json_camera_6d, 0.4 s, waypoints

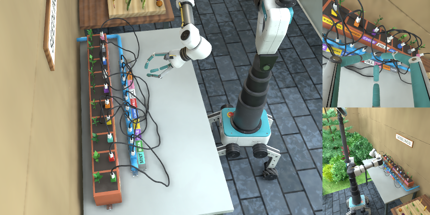R -55 -170 1725, -75 27 60, 8 -87 49, 27, tips 0 -20 200, 17 10 200, -17 10 200. Base. Camera 2294, 0 -62 -78
{"arm": {"position": [-0.055, -0.170, 1.725], "rotation": [-0.658, -0.420, -0.625, 0.081, -0.865, 0.495], "gripper": 0.027, "thumb": [0.000, -0.020, 0.200], "index": [0.017, 0.010, 0.200], "middle": [-0.017, 0.010, 0.200]}, "base": [0.000, 0.000, 0.000]}

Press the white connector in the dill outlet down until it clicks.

{"arm": {"position": [-0.056, -0.169, 1.732], "rotation": [-0.645, -0.417, -0.640, 0.075, -0.868, 0.490], "gripper": 0.032, "thumb": [0.000, -0.024, 0.200], "index": [0.020, 0.012, 0.200], "middle": [-0.020, 0.012, 0.200]}, "base": [0.000, 0.000, 0.000]}
